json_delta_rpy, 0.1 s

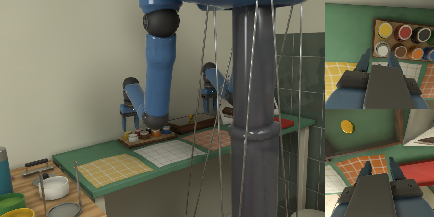R 509 -356 108, -1 0 -100, 2 -100 0, 54. L 552 124 97, 26 -4 -97, -14 -99 0, 52. Base. Camera -848 817 537, 82 -52 -22, -54 -84 -6

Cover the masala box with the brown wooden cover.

{"right": {"position": {"x": 4.9, "y": 3.1, "z": -0.8}, "grip": 0.52}, "left": {"position": {"x": -3.0, "y": 7.0, "z": 0.1}, "rotation": {"roll": 0.0, "pitch": 0.0, "yaw": -3.6}}}
